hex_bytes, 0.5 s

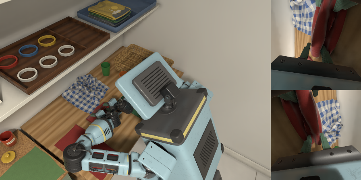R -131 1035 768, -66 61 44, -50 -79 35, 30. L -197 1035 675, -65 61 45, 50 80 -35, 36. Base. Camera 1867, 5 74 67, 100 -7 0

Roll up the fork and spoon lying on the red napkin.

8017E67039487EE7F5A477FD8286F46C17FF7E597F800800800
